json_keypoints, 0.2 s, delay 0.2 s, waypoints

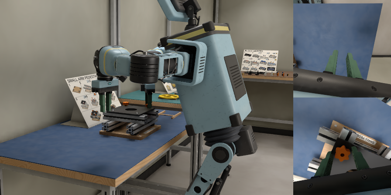R 329 -76 139, -1 0 -100, -60 80 0, 46. L 302 414 212, 0 0 -100, 23 97 0, 22. Base. Camera -474 1698 525, 41 -89 -17, -91 -42 1
{"right": {"points": [330.1, -75.3, 259.4, 349.1, -101.9, 139.3, 309.4, -49.1, 139.5]}, "left": {"points": [302.0, 414.4, 331.9, 306.5, 434.6, 211.9, 296.8, 394.1, 211.9]}, "base": [0.0, 0.0, 0.000]}

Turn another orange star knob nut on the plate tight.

{"right": {"points": [328.9, -76.1, 259.6, 341.3, -80.0, 139.6, 316.4, -72.1, 139.6]}, "left": {"points": [302.7, 415.1, 331.6, 307.0, 435.6, 211.6, 297.7, 395.0, 211.6]}}
